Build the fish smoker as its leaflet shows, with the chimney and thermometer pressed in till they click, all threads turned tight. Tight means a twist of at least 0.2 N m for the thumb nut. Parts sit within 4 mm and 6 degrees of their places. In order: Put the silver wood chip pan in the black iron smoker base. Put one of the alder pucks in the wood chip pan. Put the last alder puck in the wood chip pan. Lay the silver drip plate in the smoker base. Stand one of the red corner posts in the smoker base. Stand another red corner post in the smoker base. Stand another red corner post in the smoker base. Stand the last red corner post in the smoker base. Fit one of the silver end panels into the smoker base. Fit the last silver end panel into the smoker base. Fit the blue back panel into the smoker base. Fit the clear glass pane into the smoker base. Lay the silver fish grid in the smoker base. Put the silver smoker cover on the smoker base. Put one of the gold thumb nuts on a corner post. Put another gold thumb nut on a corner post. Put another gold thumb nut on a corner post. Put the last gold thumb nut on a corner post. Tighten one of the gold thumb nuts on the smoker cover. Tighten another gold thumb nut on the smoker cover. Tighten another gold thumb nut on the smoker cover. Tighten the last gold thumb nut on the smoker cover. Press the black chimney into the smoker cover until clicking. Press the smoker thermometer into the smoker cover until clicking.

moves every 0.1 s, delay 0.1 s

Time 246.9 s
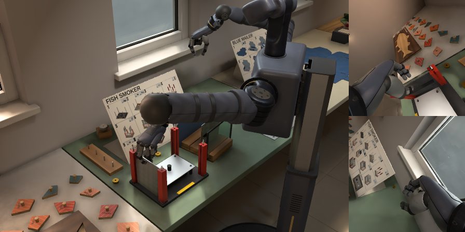C532 R528682689500600500402500518022t515528625i524565625m506566626r490540566l478539560e629653698 L473720535498600495568505573023t515472625i524434626m507434625r490460566l478461559e486639484

hold
hold
L501491502500501500500t500502500i500498500m500498500
L503482506500503500500
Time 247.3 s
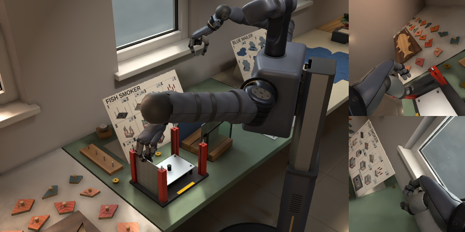C532 R528682689500600500402500518022t515528625i524565625m506566626r490540566l478539560e629653698 L473719535498600495568505573023t515472625i524434626m507434625r490460566l478461559e487638484

L508480515500506500500
L513484526500511500500e497486520
L519490540500517500500e493486535
L525495550500521499500
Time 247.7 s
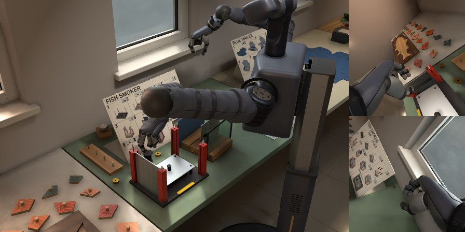C532 R528682688500600500402500518022t515528625i524565625m506566626r490540566l478539560e629654698 L476711541498600495575505566027t515474625i524432626m507432625r490460566l478461559e487633488

L529498555500523499500
L532500555500525499500
L534500554500526499500e498496552
L537498552501527498500e503493549
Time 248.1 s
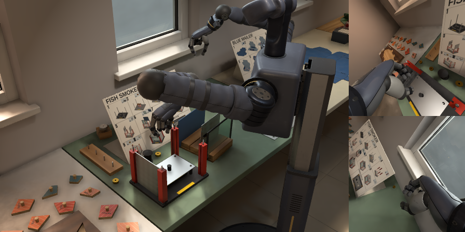C532 R528682689500600500402500518022t515528625i524565625m506566626r490540566l478539560e629654698 L488710564497600495593505537027t515474625i524432626m507432625r490460566l478461559e483631509

L540497550501528498500
L543497546501529499500
L547501542501530500500
L550505538501530500500e512502544
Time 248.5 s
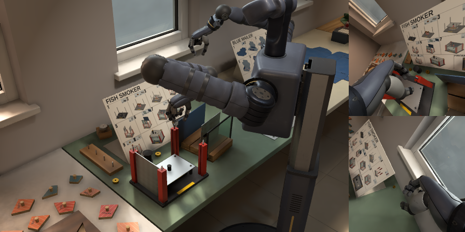C532 R528682689500600500402500518022t515528625i524565625m506566626r490540566l478539560e629654698 L505709586497600497600503496027t515474625i524432626m507432625r490460566l478461559e485629531

L548510533502528500500e513504541
L545512528503526500500e509516534
L538513521503522500500e502531524
L530511516502517500500e499537517
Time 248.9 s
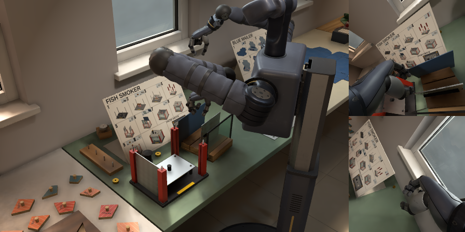C532 R529682689500600500402500518022t515528625i524565625m506566626r490540566l478539560e629654698 L527713601496600500589504454027t515474625i524432626m507432625r490460566l478461559e490633549

L521508511502512499500e498534509
L513506508502508499500e499528504
L507503504501504500500e499515502
Le500505501
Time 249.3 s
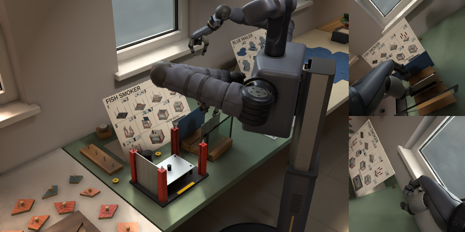C532 R528682689500600500402500518022t515528625i524565625m506566626r490540566l478539560e629654698 L537717607496600503578505438027t515474625i524432626m507432625r490460566l478461559e490647554

hold
hold
hold
L501507498t500497499i500502499m500501499e498513499
L502514498500501500500t500491498i500505499m500504499r500500499l501499499e497526498
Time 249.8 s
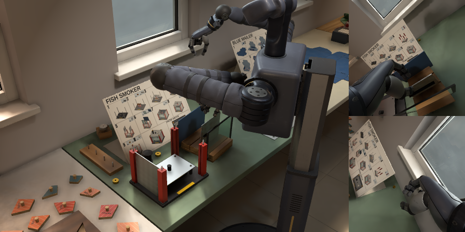C532 R528682689500600500402500518022t515528625i524565625m506566626r490540566l478539560e629654698 L537717608496600504577505437027t515474625i524432626m507432625r490460566l478461559e490648554

L501516498t500497500i500501500m500501500r500500501l501500500e497531496
L500516499t500494499i500503500m500502500r500500499l501500499e497529495
L500515499t501490498i499505499m499505499r500500497l500500498e499525496
L500513499t500499500i500501500m500501500r499500500l500500501e501520497
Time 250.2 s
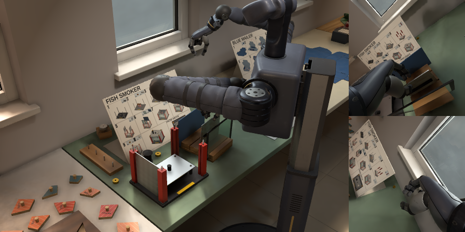C532 R528682689500600500402500518022t515528625i524565625m506566626r490540566l478539560e629654698 L538723607496600504577505436019t515469624i524435625m507434625r490460566l479461559e489660553

L500508500t500496499i500503499m500503499r500500499l500499500
L500502500t499508502i501498501m500499501r500500502l500500502
Lm500499501
hold
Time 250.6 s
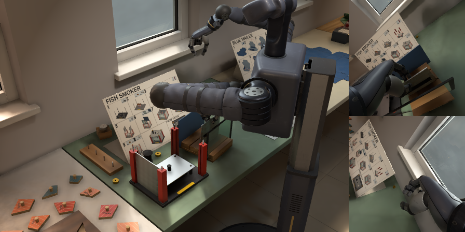C532 R528682689500600500402500518022t515528625i524565625m506566626r490540566l478539560e629654698 L538727607496600504577505436012t515464623i524438625m506438624r490460565l479461559e489665552

Lt500497500i500504500m500503500
Lt500494500i500505500m500505500
Li500506500m500505500
Lt500495500i500506500m500505500
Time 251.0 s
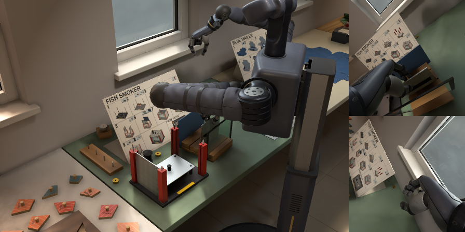C532 R528682689500600500402500518022t515528625i524565625m506566626r490540566l478539560e629654698 L538727607496600504577505436012t515467624i524440626m506439625r490460566l479461560e489665552

Lt500496500i500506500m500505500
Lt500496500i500506500m500505500
Lt500495500i500505500m500505500
Lt500497499i499503499m500501499
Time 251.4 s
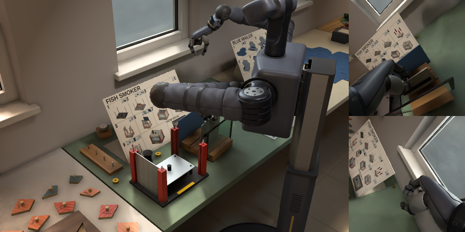C532 R528682689500600500402500518022t515528625i524565625m506566626r490540566l478539560e629654698 L538727607496600504577505436002t515462625i524446626m506445625r490460566l479461560e489665552

Lt501491497i498505498m500503498r500500499l500500499
Lt502486494i497507496m499505496r500500497l501500497
Lt502484494i498508496m499506497
Lt502484494i498510496m499507497r500500497l501499497
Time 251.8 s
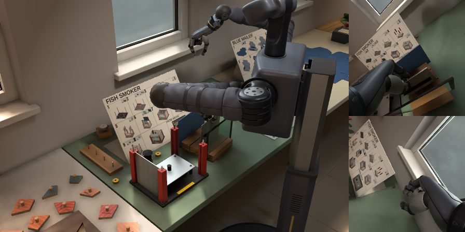C532 R528682689500600500402500518022t515528625i524565625m506566626r490540566l478539560e629654698 L538727607496600504577505436000t515460624i524447626m506446625r490460565l479461559e489665552

Lr500500497l501500497
Ll500500498
Lr500500497l500500498
L500498500
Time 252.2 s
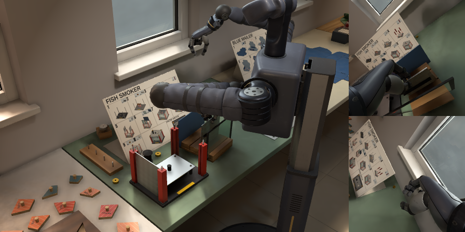C532 R528682689500600500402500518022t515528625i524565625m506566626r490540566l478539560e629654698 L538727607496600504577505436000t515460624i524447626m506447625r490460561l479461555e489665552

L500489500r500499497l500499498e499503497
L500478500e498508494
L500470500500501500500e498507494
L498466501500504500500m500506497r499499498l500499498e494483494
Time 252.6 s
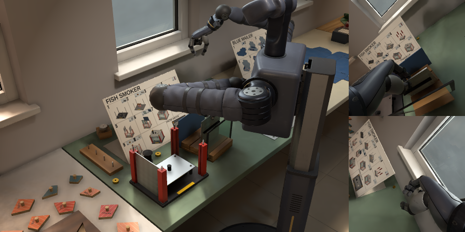C532 R528682689500600500402500518022t515528625i524565625m506566626r490540566l478539560e629654698 L538720607496600504577505436000t515460624i524447626m506447625r490459558l479460553e488667551

L492460504499511500500e489458486
Re500500500 L488455506498518499500e487457473
L485454506498523499500r500498499e486467462
L483456504499525499500e488478458
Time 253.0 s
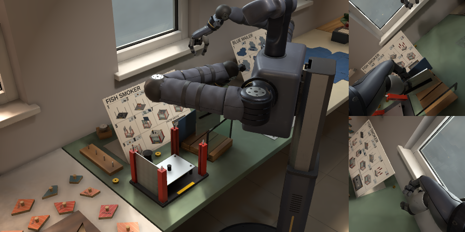C532 R528682689500600500402500518022t515528625i524565625m506566626r490540566l478539560e629654698 L534703609497600502563503422000t515460624i524448626m506447625r490459556l478459551e485655544

L482461500499525500500e490492459
L482466496499525500500e492497459
L483472491500524500500
L483478485500524500500
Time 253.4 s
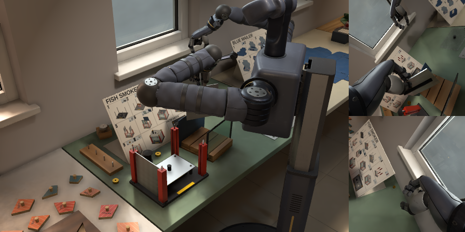C532 R528682689500600500402500518022t515528625i524565625m506566626r490540566l478539560e629654698 L526687608498600501530502404000t515460624i524448626m506447625r490457556l478459551e480649527

L484484478500523501500
L484489473501522501500
L486493469501522501500
L488495468501522501500
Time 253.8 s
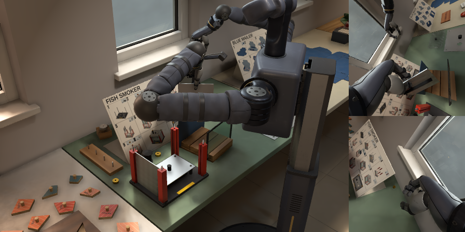C532 R528682689500600500402500518022t515528625i524565625m506566626r490540566l478539560e629653698 L519680598497600503496503400000t515460624i524448626m506447625r490457556l478459551e479651508

L491495468501522501500
L492495469500523500500
L494494470500524500500
L495494471500525501500
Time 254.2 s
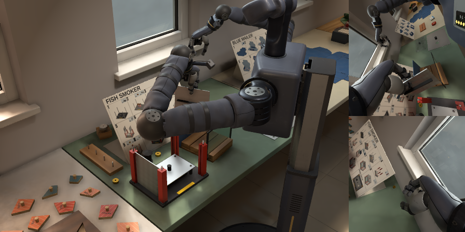C532 R528682689500600500402500518022t515528625i524565625m506566626r490540566l478539560e629653698 L516678585498600506463504407000t515460624i524448626m506447625r490457556l478459551e483656490

L496498474500524501500
L497503478500521501500
L498510484499517501500
L499515488499512501500
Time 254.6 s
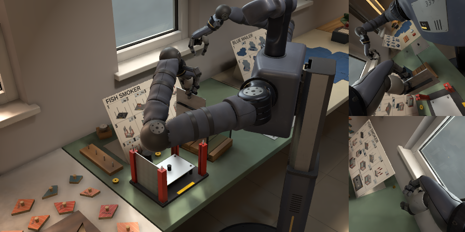C532 R528682689500600500402500518022t515528625i524565625m506566626r490540566l478539560e629653698 L514678574498600508435505424000t515460624i524448626m506447625r490457556l478459551e485661483

L500517493499507500500
L501515497
L501509499500501500500e501502497
Le501498497
